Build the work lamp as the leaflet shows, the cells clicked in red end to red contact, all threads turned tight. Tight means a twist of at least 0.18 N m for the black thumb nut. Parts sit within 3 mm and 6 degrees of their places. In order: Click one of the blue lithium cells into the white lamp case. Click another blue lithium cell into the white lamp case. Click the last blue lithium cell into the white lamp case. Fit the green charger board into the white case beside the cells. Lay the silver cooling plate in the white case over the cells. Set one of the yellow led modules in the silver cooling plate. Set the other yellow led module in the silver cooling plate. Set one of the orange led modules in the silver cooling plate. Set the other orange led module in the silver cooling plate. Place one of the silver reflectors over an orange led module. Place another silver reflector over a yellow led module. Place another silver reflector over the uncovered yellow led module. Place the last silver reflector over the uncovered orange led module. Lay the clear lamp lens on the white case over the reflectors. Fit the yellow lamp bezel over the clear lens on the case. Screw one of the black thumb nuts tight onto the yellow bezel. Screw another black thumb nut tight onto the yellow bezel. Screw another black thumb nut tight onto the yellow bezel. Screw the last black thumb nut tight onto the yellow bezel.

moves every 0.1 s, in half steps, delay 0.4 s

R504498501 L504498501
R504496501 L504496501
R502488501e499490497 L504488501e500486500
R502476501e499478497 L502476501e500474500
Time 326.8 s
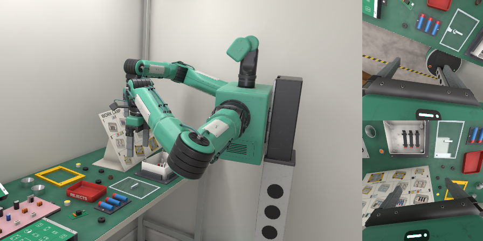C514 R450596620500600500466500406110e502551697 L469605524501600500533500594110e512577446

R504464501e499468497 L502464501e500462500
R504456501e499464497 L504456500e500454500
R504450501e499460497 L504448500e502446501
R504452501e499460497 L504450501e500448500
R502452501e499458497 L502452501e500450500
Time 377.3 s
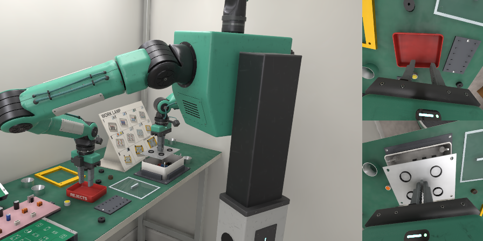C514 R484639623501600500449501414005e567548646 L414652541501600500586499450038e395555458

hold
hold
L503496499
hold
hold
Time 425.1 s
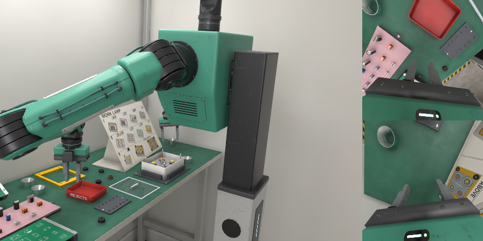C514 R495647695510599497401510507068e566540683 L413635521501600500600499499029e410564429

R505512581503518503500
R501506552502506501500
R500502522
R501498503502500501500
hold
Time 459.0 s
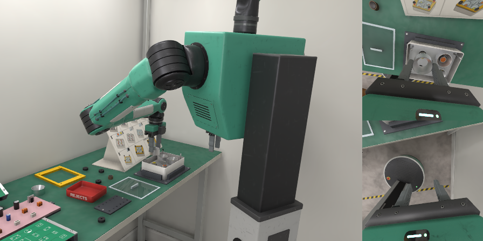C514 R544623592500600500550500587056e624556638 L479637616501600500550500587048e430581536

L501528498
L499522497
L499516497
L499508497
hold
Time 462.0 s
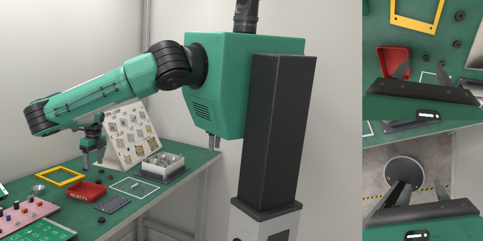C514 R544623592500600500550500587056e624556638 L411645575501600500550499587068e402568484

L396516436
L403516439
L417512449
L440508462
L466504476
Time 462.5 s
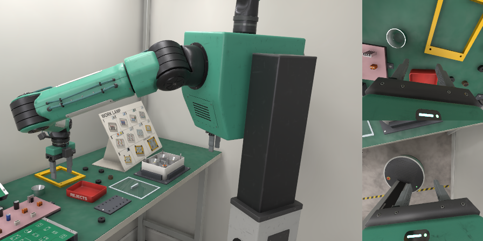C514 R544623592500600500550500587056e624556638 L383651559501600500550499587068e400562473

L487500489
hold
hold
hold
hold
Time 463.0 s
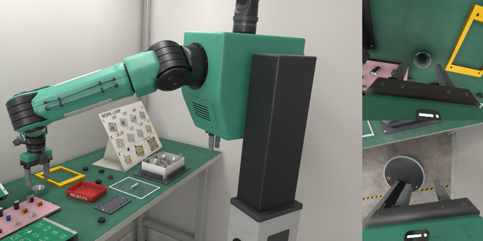C514 R544623592500600500550500587056e624556638 L369653550501600500550499587068e400561470

L504496501
hold
L504496501
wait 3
L504514500
L504530500
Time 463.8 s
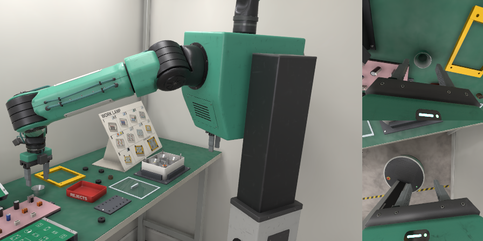C514 R544623592500600500550500587056e624556638 L369653550501600500550499587068e400561470

L504538500
L503532499
L503518499
L503504499
hold
L503498499500500500460
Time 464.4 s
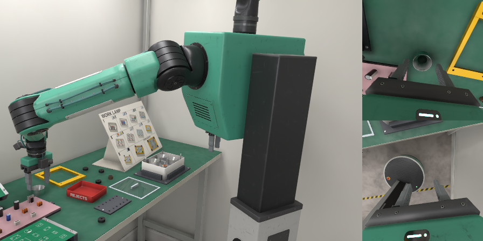C514 R544623592500600500550500587056e624556638 L369660551501600500550499587068e401565472

L503498499500500500460
L503498499500500500460
L503496499500500500490
L503496499500500500490
L503496499500500500490
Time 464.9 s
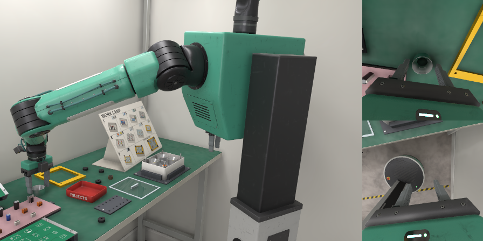C514 R544623592500600500550500587056e624556638 L369661550501600500550499587048e402565473

hold
hold
L500498500
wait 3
L510476502
L521458508
L553460523e494484500
L587474540
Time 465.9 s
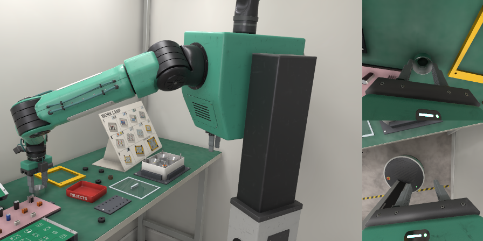C514 R544623592500600500550500587056e624556638 L369661550501600500550499587048e402565473

L607480550
L613480552
L615480553
L615480553
L613480552e507522548
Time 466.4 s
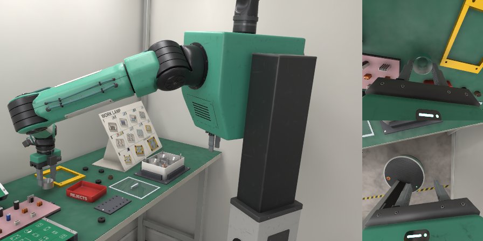C514 R544623592500600500550500587056e624556638 L382654557501600500550499587048e401563473

L615480553e509522555
L614480555e514526559
L613482552e520530564
L613480552e523530569
L613480552
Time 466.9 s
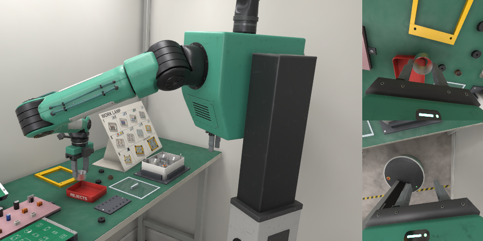C514 R544623592500600500550500587056e624556638 L412649570501600500550499587048e403568482

L613480552
L613480552
L611482551
L613482552e546522586
L611480551e550518588
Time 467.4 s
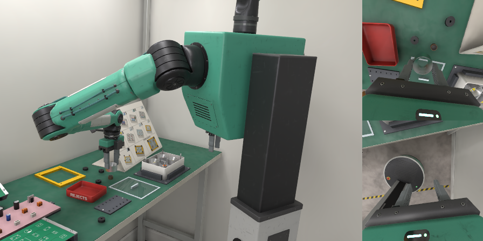C514 R544623592500600500550500587056e624556638 L442644585501600500550499587048e409577500

L611480551e556516588
L610482549
L600482545
L581486535
L553490523
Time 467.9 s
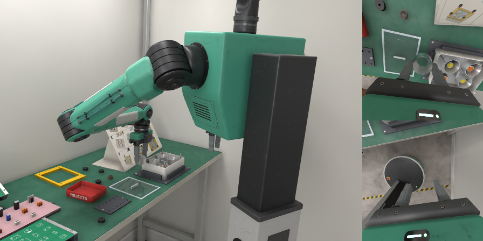C514 R544623592500600500550500587056e624556638 L471640599501600500550500587048e422583522

L526494510
hold
L499498497
hold
hold
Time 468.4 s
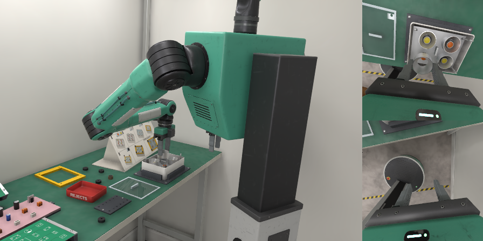C514 R544623592500600500550500587056e624556638 L492636609501600500550500587048e433585536

hold
L499498497
L497498497
hold
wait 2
L500516494
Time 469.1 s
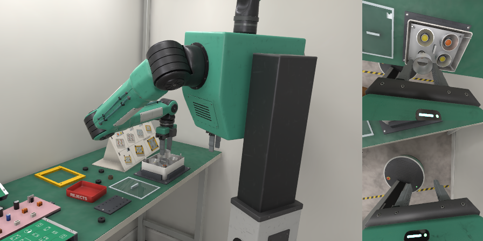C514 R544623592500600500550500587056e624556638 L492636609501600500550499587048e433585536

L499534491
L499548491
L500550496e508510495
L501542498
L501530498
L501522498
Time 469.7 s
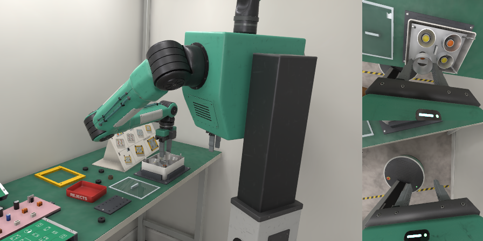C514 R544623592500600500550500587056e624556638 L492641608501600500550499587048e434588534

L501516498
L499510497
hold
hold
L501498498
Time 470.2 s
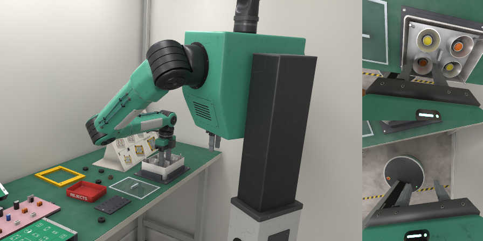C514 R544623592500600500550500587056e624556638 L492650608501600500550499587048e436589533

hold
hold
hold
L499498497500500500510
L499498497500500500508
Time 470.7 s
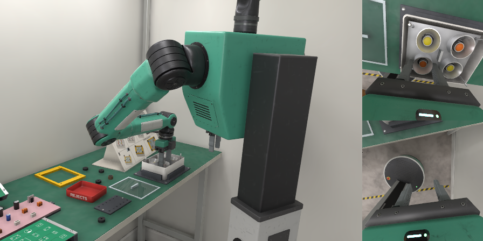C514 R544623592500600500550500587056e624556638 L492651608501600500550499587048e436590533

hold
hold
L499490497
L499472497
L493454491500508500500
L480446475500526500500
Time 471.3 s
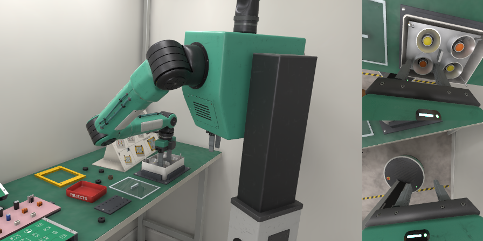C514 R544623592500600500550500587056e624556638 L492651608501600500550499587056e436590533

L468452462500544500500
L462472453500556500500
L460492453500560500500e450468468
L461504451500562500500
L460508453500562500468
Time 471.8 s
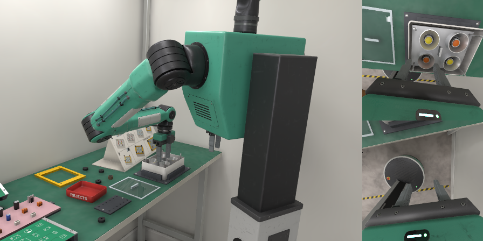C514 R544623592500600500550500587056e624556638 L488641604501600500564499577056e429585530

L462512453500564500500
L462518455500562500500
L463522456500562500500
L465524457499562502500
L465526458499562502500e473476470
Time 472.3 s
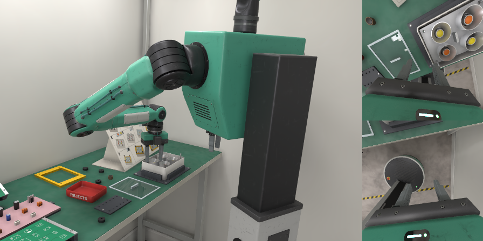C514 R544623592500600500550500587056e624556638 L478642591501600500595499530030e417578520

L466528459500562500500e475476471
L468530460500558500500e479480471
L469532462500550500500
L471530465500536500500
L477522472500520500500
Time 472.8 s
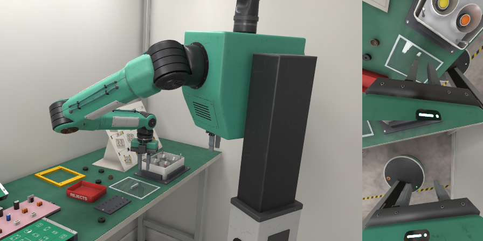C514 R544623592500600500550500587056e624556638 L468649581501600500596499474024e409572511

L487510484500508500500
hold
hold
hold
hold
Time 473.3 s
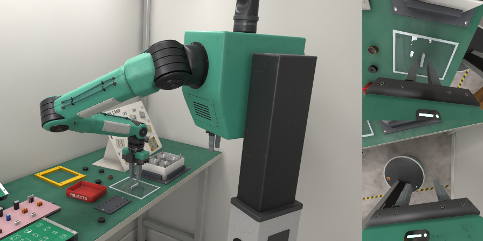C514 R544623592500600500550500587056e624556638 L462655573501600500585499448024e406570504

L503516499
L503532499
L503538497
L503532499
L503520499
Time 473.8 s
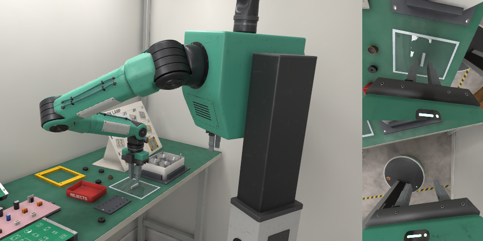C514 R544623592500600500550500587056e624556638 L462656573501600500585499448024e407570504

L501506498499500502500
hold
L500498500500500500476
hold
hold
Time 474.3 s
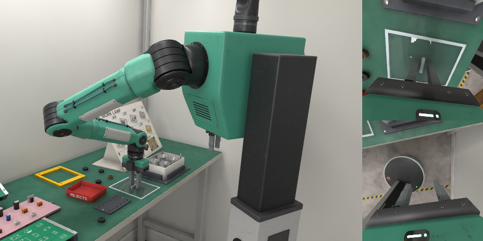C514 R544623592500600500550500587056e624556638 L462664573501600500585499448024e409574505

hold
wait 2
L501474498
L503448499500496500500
L503424503500478500500
L509414510500460500500e489476506
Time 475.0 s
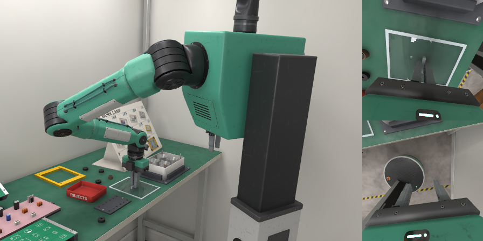C514 R544623592500600500550500587056e624556638 L462664573501600499585499448007e409574505

L517420524500446500500e497484520
L524434537500440500500
L532454551500438500500
L539470560500438500500
L542484563500436500500
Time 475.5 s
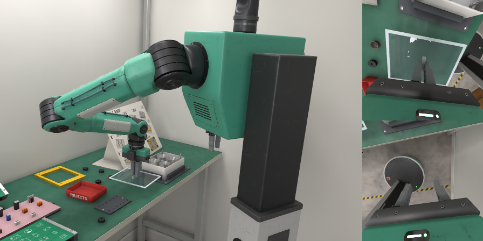C514 R544623592500600500550500587056e624556638 L463647575501600500594499466007e406569505

L543492566500436500500
L543498566500438500500e546526563
L543498566502438501500e549522562
L541498567502438501500
L541498565502438501500
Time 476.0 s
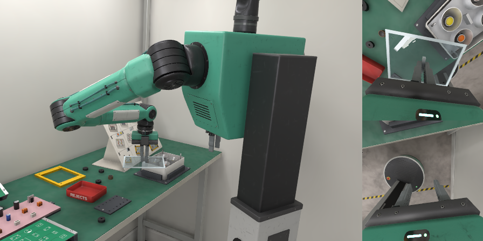C514 R544623592500600500550500587056e624556638 L472639590501600499597499523007e415575519

L541498565500440500500
L541496565500444500500
L536496557502462501500
L528498545502480501500
L516498525
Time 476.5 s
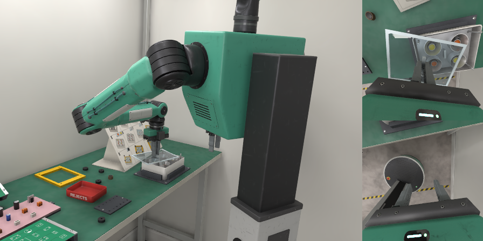C514 R544623592500600500550500587056e624556638 L483639608501600499569500572007e429581535

hold
hold
hold
hold
hold
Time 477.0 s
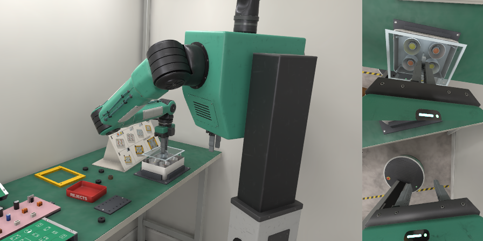C514 R544623592500600500550500587056e624556638 L490639620501600499550500587007e438582543

L499500497
L499504497
L500508496
L500510496
L499510497
L499510497e499498502
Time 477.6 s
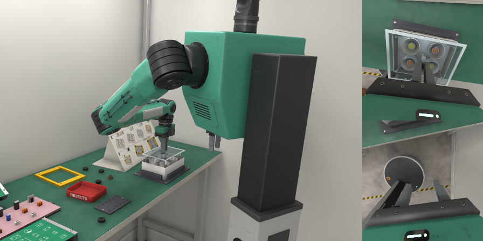C514 R544623592500600500550500587056e624556638 L490639620501600499550500587007e438582542

L501510498
L499508497
L501508498
L499510497
L499510497
